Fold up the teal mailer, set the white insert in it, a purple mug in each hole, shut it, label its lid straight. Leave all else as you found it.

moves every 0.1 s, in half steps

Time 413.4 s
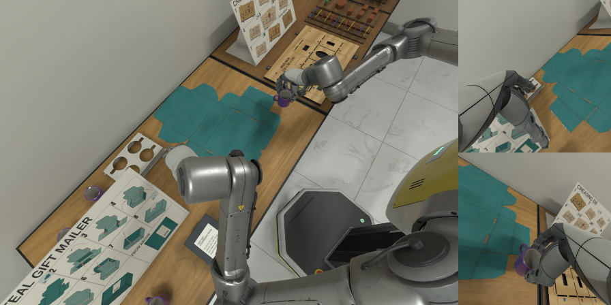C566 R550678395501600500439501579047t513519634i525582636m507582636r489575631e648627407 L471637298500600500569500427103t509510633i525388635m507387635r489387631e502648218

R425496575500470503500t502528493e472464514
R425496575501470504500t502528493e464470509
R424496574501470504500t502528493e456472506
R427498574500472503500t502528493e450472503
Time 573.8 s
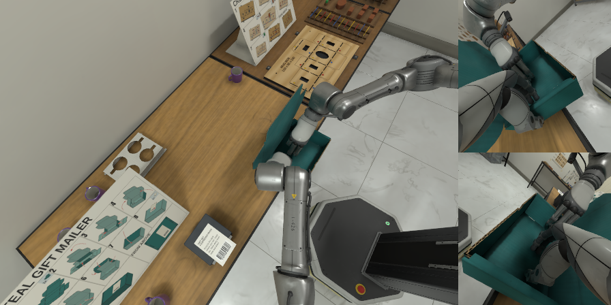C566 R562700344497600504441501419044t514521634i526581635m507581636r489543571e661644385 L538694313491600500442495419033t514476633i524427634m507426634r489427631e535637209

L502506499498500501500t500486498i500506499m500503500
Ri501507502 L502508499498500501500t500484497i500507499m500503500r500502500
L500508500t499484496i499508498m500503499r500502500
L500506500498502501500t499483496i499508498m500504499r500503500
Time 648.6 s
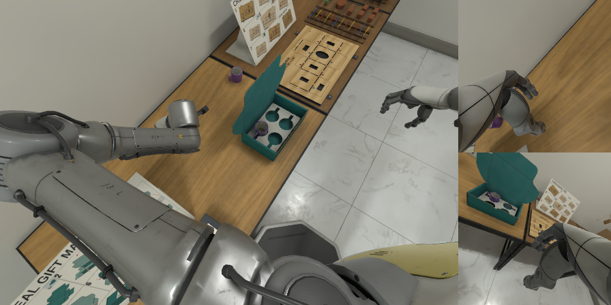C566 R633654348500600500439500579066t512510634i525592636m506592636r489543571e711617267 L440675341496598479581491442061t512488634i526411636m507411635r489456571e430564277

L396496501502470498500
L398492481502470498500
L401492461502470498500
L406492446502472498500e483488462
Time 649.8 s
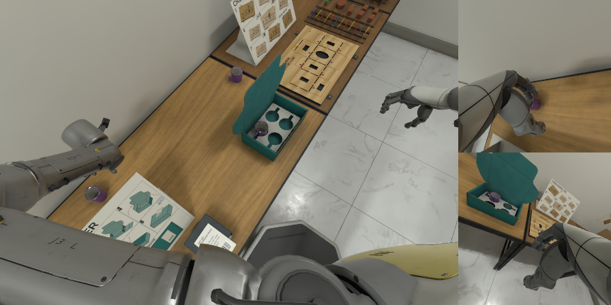C566 R632654348500600500439500579066t512510634i525592636m506592636r489543571e711617267 L382671308514598487599486502061t512488634i526411636m507411635r489456571e421557252

L423502433502474498500
L432522440502478498500
L448542454502484500500
L472548474502490502500
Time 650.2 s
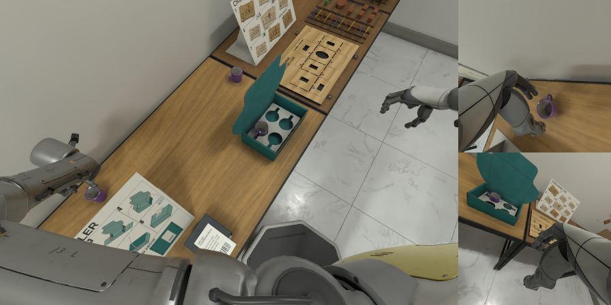C566 R632654348500600500439500579066t512510634i525592636m506592636r489543571e711617267 L367676296518598492597483518061t512488634i526411636m507411635r489456571e420561249

L492540488500496502500e506530521
L501520496e505514519
hold
hold
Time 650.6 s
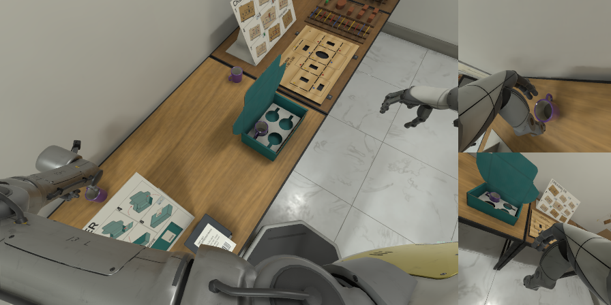C566 R632654348500600500439500579066t512510634i525592636m506592636r489543571e711617267 L365682295518598492597484520061t512488634i526411636m507411635r489456571e421565252

hold
hold
hold
L506496499
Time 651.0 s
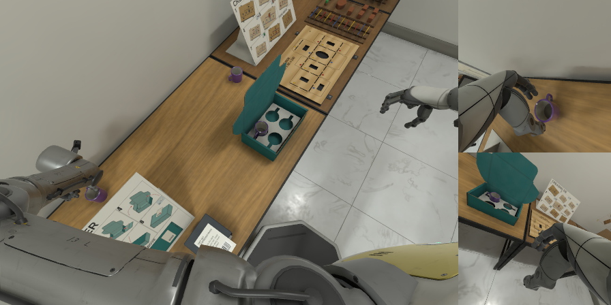C566 R632654348500600500439500579066t512510634i525592636m506592636r489543571e711617267 L365682295518598492597484520061t512488634i526411636m507411635r489456571e421565252

L508496499
hold
hold
L502500498m500499500
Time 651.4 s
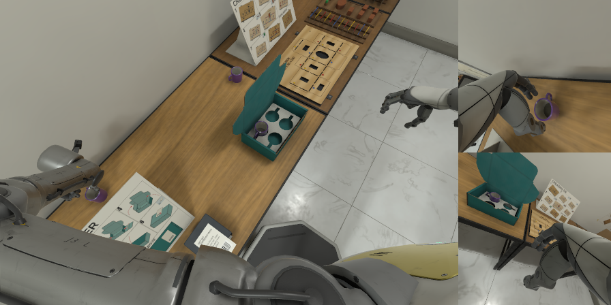C566 R632654348500600500439500579066t512510634i525592636m506592636r489543571e711617267 L366682295518598492597484520061t512488634i526411636m507411635r489456571e421565252

L502512498t500502500i500498500m500497500
L500524498
L500530498
L502530498
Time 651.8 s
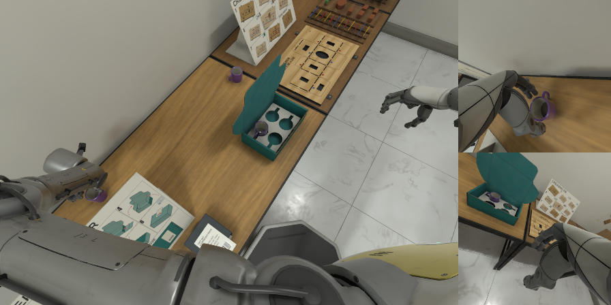C566 R632654348500600500439500579066t512510634i525592636m506592636r489543571e711617267 L366688295518598492597484520064t512489634i526409636m507408635r489456571e421569254

L502528498
L502524498
L502514498
hold
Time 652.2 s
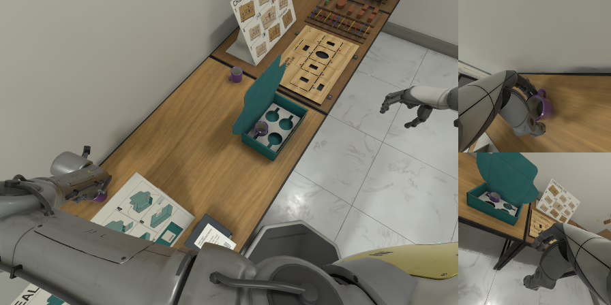C566 R632654348500600500439500579066t512510634i525592636m506592636r489543571e711617267 L366692295518598492597484520064t512489634i526409636m507408635r489456571e422573256

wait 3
Lt500498500i500501500m500502500
Lt501494500i500505500m500505500
Lt501491500i500508500m500508500
Lt502490500i500510500m500510500
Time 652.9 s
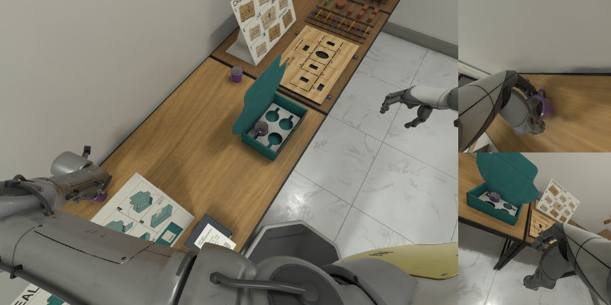C566 R632654348500600500439500579066t512510634i525592636m506592636r489543571e711617267 L366692295518598492597484519054t513484634i526414636m507413635r489456571e422573256

Lt502491500m500511500
Lt500492499i499504499m500503499r500500499
Lt501480496i499508498m499506497r500500497
Lt502470493i499513497m499510496
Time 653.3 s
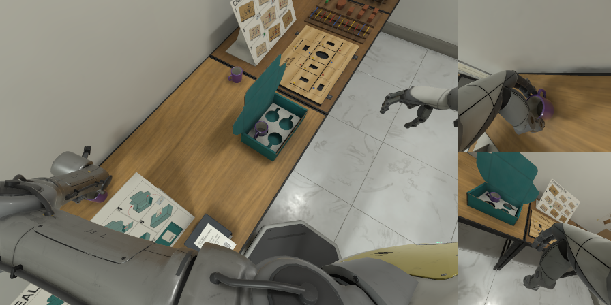C566 R632654348500600500439500579066t512510634i525592636m506592636r489543571e711617267 L366692295518598492597484519049t513481634i526416635m507416635r489456569e422573256

Lt502472494m500512497r500500497
Lt502472493i498517497m500515496r500500497
Lt502472493r500500497
Lt502472493r500500497
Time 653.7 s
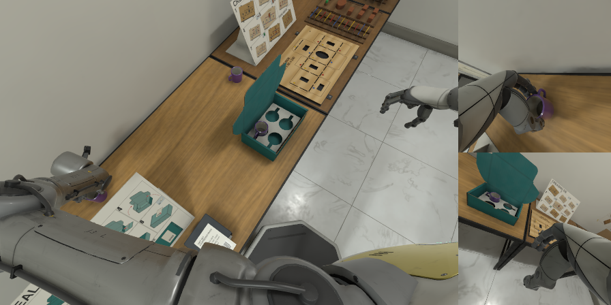C566 R632654348500600500439500579066t512510634i525592636m506592636r489543571e711617267 L366692295518598492597484519048t513481634i526416635m507416635r489456565e422573256

Lt502472493r500499497
Lt502472493r500499497
Lt502472493r500499497
Lt502472493r500499498
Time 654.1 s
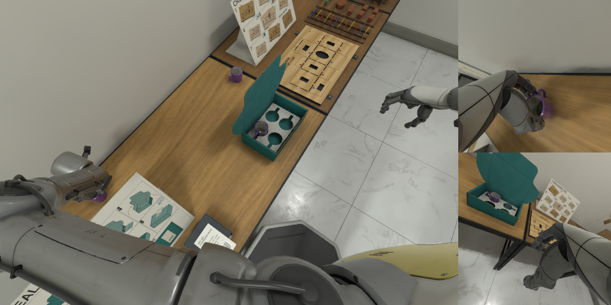C566 R632654348500600500439500579066t512510634i525592636m506592636r489543571e711617267 L366692295518598492597484519048t513481634i526416635m507416635r489455561e422573256

L502492498t502472493
L502474498t502472493r500498499
L502450498t502472493
L504420501t502472493
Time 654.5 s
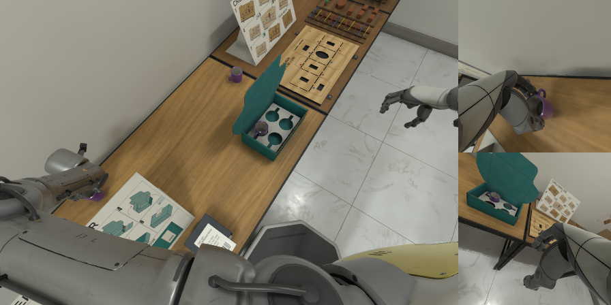C566 R632654348500600500439500579066t512510634i525592636m506592636r489543571e711617267 L366685295517598492597484520048t513481634i526416635m507416635r489453560e421569254

L513404506500504500500t502472493e494430468
L539410521500510500500t501472493e496436477
L566432539500514498500t501472493
L584464552500520498500t501472493
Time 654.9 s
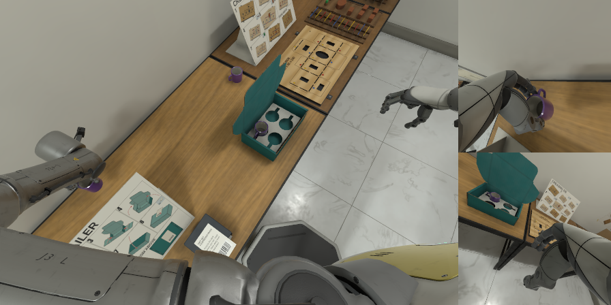C566 R633654348500600500439500579066t512510634i525592636m506592636r489543571e711617267 L376669301516598491598485511048t513481634i526416635m507416635r489453560e420555247

L591488558498524498500t501472493
L597502561498524498500t501472493
L597506561500522500500t501472493
L597504559500522500500t501472493e509508540
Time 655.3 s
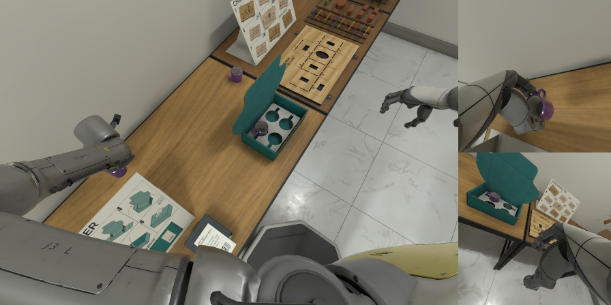C566 R632654348500600500439500579066t512510634i525592636m506592636r489543571e711617267 L396670314514598488599485494048t513481634i526416635m507416635r489453560e421556251

L597504559500524498500t501472493e512508547
L597504557500524498500t501472493e512512545
L598504553500524498500t501472493e514512545
L602502543500524498500t501472493
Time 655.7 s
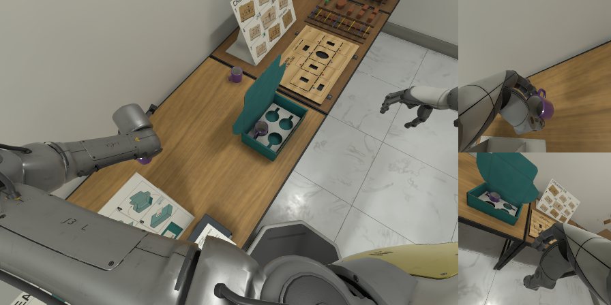C566 R632654348500600500439500579066t512510634i525592636m506592636r489543571e711617267 L417671327512598485596484476048t513481634i526416635m507416635r489453560e423557261

L606500530500524500500t501472493
L611496515502524500500t501472493
L612496500500524498500t501472493e511504528
L612496488500524498500t501472493
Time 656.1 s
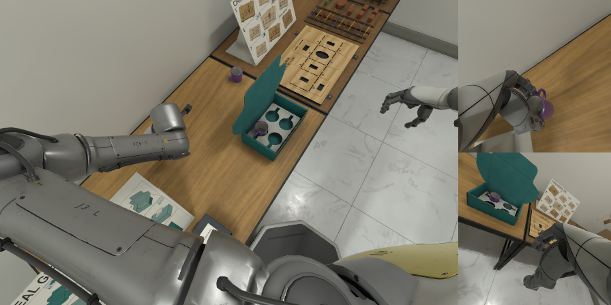C566 R633654348500600500439500579066t512510634i525592636m506592636r489543571e711617267 L441670330509598483590485459048t513481634i526416635m507416635r489453560e426559267

L610494480500524498500t501472493
L609494473500524498500t501472493
L609492473498522500500t500472493e514512533
L609492473498522500500t500472493e519514542
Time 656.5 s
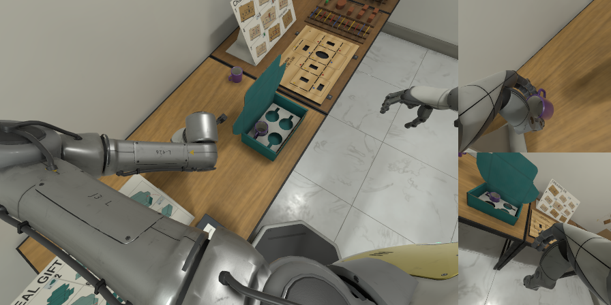C566 R633654348500600500439500579066t512510634i525592636m506592636r489543571e711617267 L465669325506598482581485443048t513481634i526416635m507416635r489453560e428562272

L609492473498524498500t500472493e522516545
L611492474500524498500t500472493e529524550
L611494474500522500500t500472493e536528558
L610494478498524500500t500472493m500514497e543528563
